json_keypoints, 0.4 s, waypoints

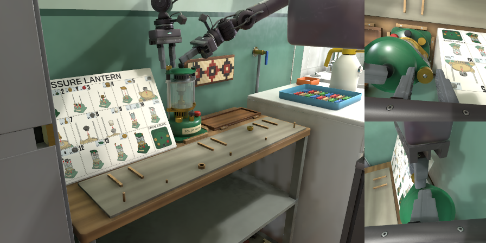R 585 26 291, 25 84 -49, 96 -29 0, 0. L 589 93 277, -12 0 -99, -1 100 0, 33. Base. Camera -243 740 433, 72 -61 -33, -65 -76 0
{"right": {"points": [555.2, -74.2, 349.2, 575.5, 29.2, 291.0, 594.7, 23.5, 291.0]}, "left": {"points": [604.0, 93.4, 396.2, 588.7, 119.4, 277.1, 589.4, 66.6, 277.2]}, "base": [0.0, 0.0, 0.000]}

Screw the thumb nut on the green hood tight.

{"right": {"points": [554.9, -75.3, 345.0, 574.7, 27.4, 285.4, 593.9, 21.7, 285.3]}, "left": {"points": [602.2, 84.8, 396.4, 599.2, 109.2, 277.4, 579.8, 75.5, 277.3]}, "base": [0.0, 0.1, 0.000]}
